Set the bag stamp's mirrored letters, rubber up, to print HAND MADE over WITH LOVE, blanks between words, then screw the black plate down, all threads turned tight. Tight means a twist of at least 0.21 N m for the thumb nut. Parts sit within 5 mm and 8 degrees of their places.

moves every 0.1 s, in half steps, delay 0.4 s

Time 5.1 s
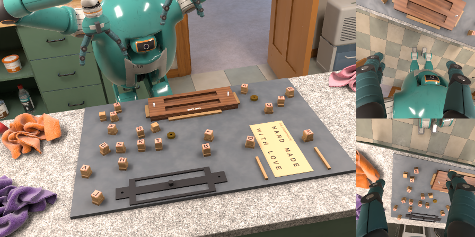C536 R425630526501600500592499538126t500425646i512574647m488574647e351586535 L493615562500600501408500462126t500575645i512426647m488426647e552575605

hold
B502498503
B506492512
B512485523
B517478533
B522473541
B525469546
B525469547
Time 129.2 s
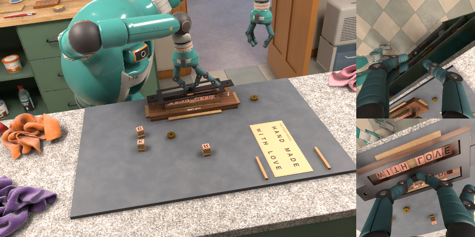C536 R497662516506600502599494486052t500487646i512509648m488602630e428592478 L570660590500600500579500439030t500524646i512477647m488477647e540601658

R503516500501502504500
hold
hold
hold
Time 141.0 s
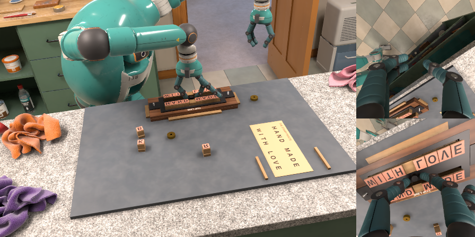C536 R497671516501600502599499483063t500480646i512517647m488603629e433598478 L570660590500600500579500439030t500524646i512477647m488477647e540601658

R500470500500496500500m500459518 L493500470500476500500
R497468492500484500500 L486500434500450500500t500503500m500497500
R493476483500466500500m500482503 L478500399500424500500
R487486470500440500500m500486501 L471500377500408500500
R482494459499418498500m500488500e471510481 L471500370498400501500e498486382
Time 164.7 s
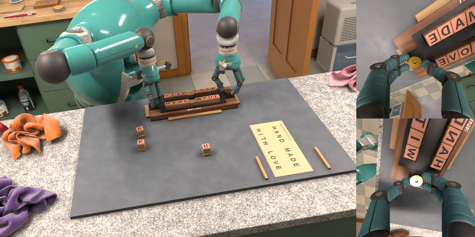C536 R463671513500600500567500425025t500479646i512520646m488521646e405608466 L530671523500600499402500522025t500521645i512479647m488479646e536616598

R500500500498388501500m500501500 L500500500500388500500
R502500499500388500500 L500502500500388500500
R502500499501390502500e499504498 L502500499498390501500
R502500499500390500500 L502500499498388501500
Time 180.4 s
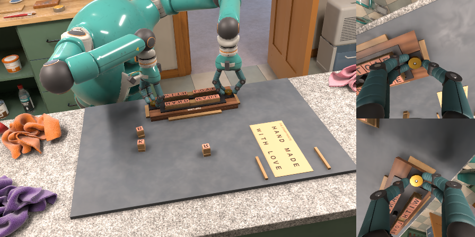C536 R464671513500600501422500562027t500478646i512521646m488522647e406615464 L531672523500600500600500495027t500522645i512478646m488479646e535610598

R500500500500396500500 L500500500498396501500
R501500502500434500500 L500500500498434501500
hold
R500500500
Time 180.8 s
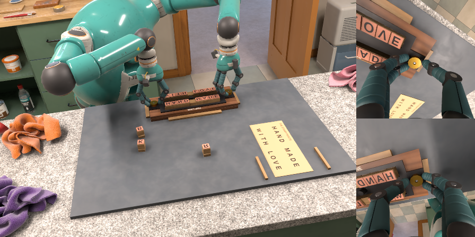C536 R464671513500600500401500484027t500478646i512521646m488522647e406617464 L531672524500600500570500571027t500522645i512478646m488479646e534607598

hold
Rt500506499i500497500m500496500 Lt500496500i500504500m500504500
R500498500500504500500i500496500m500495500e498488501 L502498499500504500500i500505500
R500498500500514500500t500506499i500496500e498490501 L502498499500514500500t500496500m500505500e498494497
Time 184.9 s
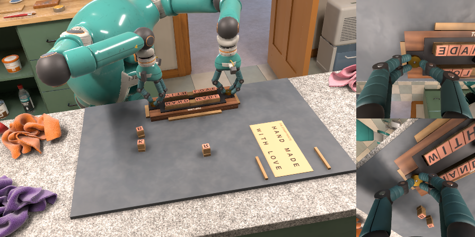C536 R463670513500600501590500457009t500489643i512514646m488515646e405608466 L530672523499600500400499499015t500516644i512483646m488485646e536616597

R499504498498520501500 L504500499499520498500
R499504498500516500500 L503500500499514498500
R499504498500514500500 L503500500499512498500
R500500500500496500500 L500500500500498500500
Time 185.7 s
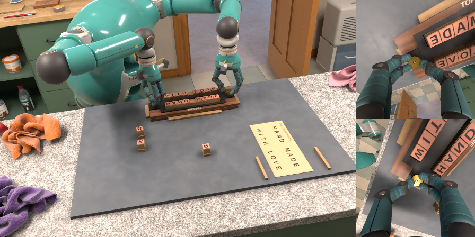C536 R463670513500600501568500426009t500489643i512514646m488515646e405607466 L530672523499600499407500537015t500516644i512483646m488485646e536617598

L502500499500504500500
L502500499500510500500
L500500500499522498500
L500500500499532498500
L500500500500538500500t500472485i500526488
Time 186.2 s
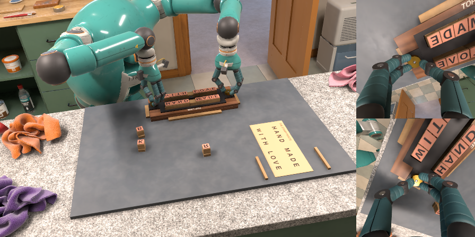C536 R463670513500600501570500429009t500489643i512514646m488515646e405607466 L530672523499600500406499534015t500516644i512483646m488485646e536617598

L500500500500538500500
R500500500500500500500 L500500500500490500500
hold
hold
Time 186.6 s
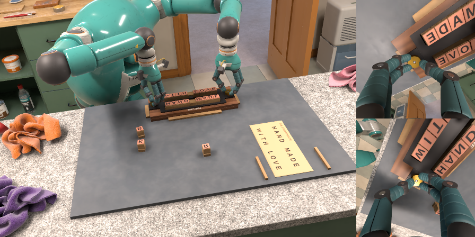C536 R464670513500600501570501429009t500489643i512514646m488515646e405607466 L530672523499600499413499550015t500516644i512483647m488485646e536617598

hold
hold
R500500500500512500500 L500500500499512498500
R500500500500522500500 L500500500499522498500
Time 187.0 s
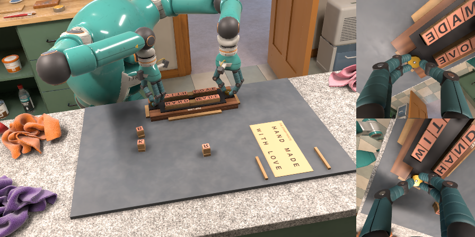C536 R463670513500600501570501428009t500489643i512514646m488515646e405607466 L530672523499600500413499549015t500516644i512483646m488485646e536617598

R500500500500528500500 L500500500500528500500t500474487i500524489m500521491
R500500500500528500500 L500500500500526500500t500474486i500524488m500521490
R500500500500518500500 L500500500500518500500t500472485i500526487m500522489
hold
Lt500473486
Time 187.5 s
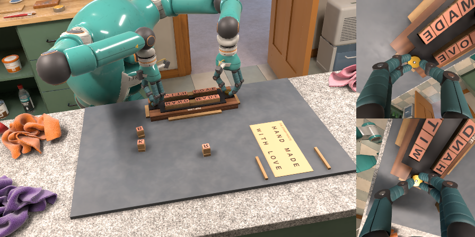C536 R464670513500600501560501420009t500489643i512514646m488515646e405607466 L530671523499600500420499560015t500516644i512483647m488485646e536617598

Lt500477487i500523490
R502500499500504500500
R502500499500514500500 L498506501500512500500
R502500499499524498500 L498506501500524500500
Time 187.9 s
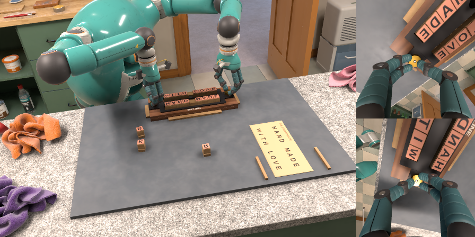C536 R463670513500600501554501416009t500489643i512514646m488515646e405607466 L530671523499600500425499566009t500511642i512484646m488486645e536617598

R502500499499530498500 L498506501500530500500
R502500499500532500500 L498506501500530500500
R502500499500532500500 L498506501502530499500
R500500500500530500500 L498506501502530499500
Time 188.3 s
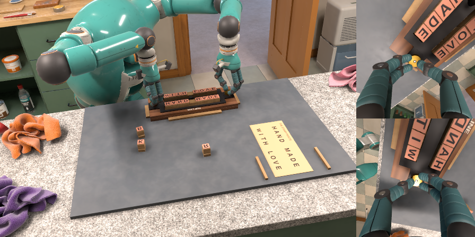C536 R463670513500600501547501412009t500489643i512514646m488515646e405607466 L530671523499600499430500572009t500511642i512484646m488486645e536617598

R500500500500518500500 L498506501500520500500
L498506501500510500500
hold
hold
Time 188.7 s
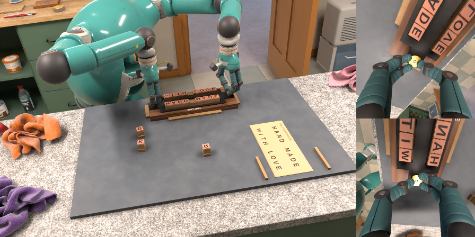C536 R464670514500600501527501404009t500489643i512514646m488515646e405607466 L530671523499600500446500584009t500511642i512484646m488486645e536618598

L500500500500500500500
hold
hold
R500500500499504498500
Rt500523486i500480490m500479489 Lt500479488i500521490m500519491
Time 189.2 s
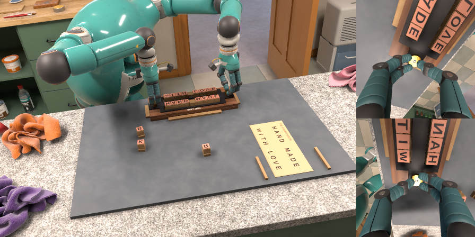C536 R464670514500600501525501403009t500489643i512514646m488515646e405607466 L530671523499600500448500585009t500511642i512484646m488486645e536618598

Rt500512493i500489495m500488494 L498504501t500489495i500513495m500511495
R500500497500502500500t500497500i500501499m500500499 L497506502499504498500t500504501i500500499m500498499
Rt500489503i500508501m500506501 Lt500511503i500494501m500492501
R500498500498500501500t500487503i500509501m500508501 L498504501t500513504i500494501m500491502
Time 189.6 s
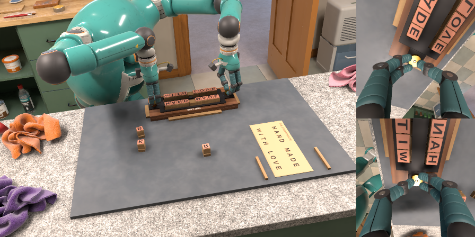C536 R464670514500600501525501403009t500489643i512514646m488515646e405607466 L530671523499600500448500585009t500511642i512484646m488486645e536618598

Rt500487503 L498504501501500502500t500515505i500495501m500491502
R501496502500500500500t500491502i500503501m500503501 L500500500t500513504m500496501
R500482500500502500500t500499500 L500482500500502500500t500503501i500499500m500499500
R500466500t500502500 L500464500t500498499i500501500m500501500
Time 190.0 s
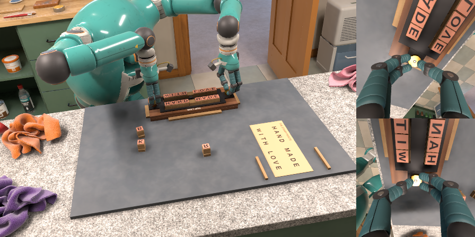C536 R464670513500600501524501403020t500482644i512519646m488519646e405607466 L530671523499600499449500586018t500516643i512480646m488481646e536617598

R498450501500502500500m500499500 L500448500t500496499i500501500
R498448501 L500448500
R500468500 L500468500
hold
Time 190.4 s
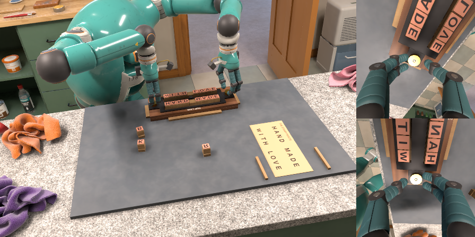C536 R464668513500600500524501403030t500475646i512522647m488522647e405606466 L530669524499600500449500586032t500526647i512478647m488477647e536617598

R502500499 L500500500
hold
hold
hold
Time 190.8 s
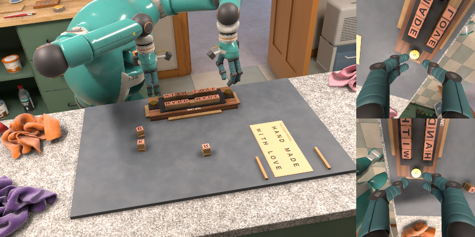C536 R463659514500600501523501403028t500477646i512522647m488522647e404602467 L530660524499600499449500586028t500523646i512478647m488478647e535612597

R493486500t500494500i500506500m500506500 L507486500t500506500i500494500m500494500
R483468497t500486500i500514500m500515500 L517468503t500514500i500485500m500486500
R464438495t500482500i500518500m500518500 L535438507t500518500i500482500m500482500
R444418492 L553416508
R434424492 L562422509
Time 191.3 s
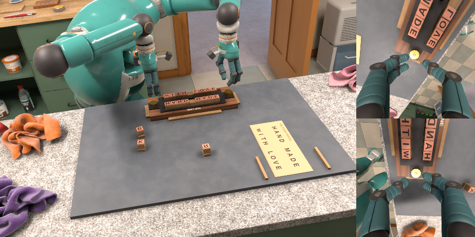C536 R463659513500600501523501403028t500477646i512522647m488522647e404602467 L530660524499600500450500586028t500523646i512478647m488478647e535612597

R437444492 L560442510
R456472495 L545472507
R478492497 L525490504
R490500497 L510502500
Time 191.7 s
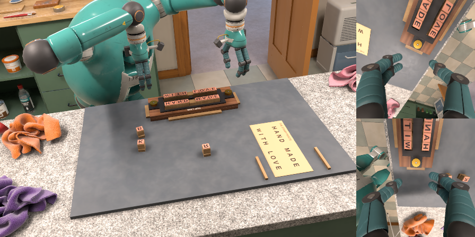C536 R455645512500600501523501403062t500460646i512539647m488538647e392597469 L539646525499600499449500586062t500540646i512462647m488461647e533605597

hold
L500500500
hold
hold
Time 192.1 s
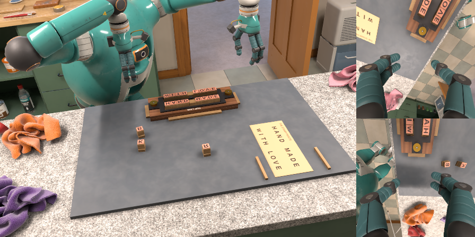C536 R447639511500600501523501403065t500458646i512540647m488540647e386597469 L547640526499600499450500586065t500542646i512460647m488460647e531603596

hold
hold
hold
hold
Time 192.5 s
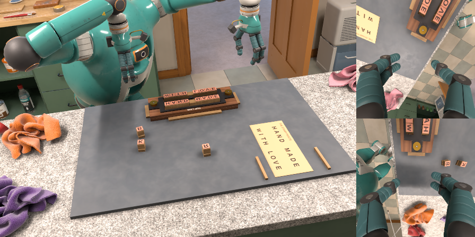C536 R446639511500600501523501403065t500458646i512540647m488540647e385597470 L547640526499600499450500586065t500542646i512460647m488460647e531603596

hold
hold
hold
hold
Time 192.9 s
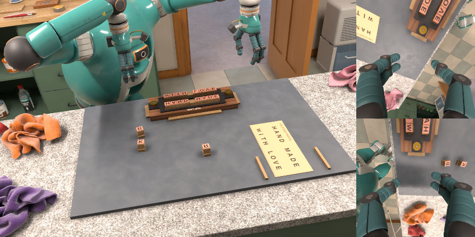C536 R446639511500600501523501403065t500458646i512540647m488540647e385597470 L547640526499600499450500586065t500542646i512460647m488460647e531603596

done
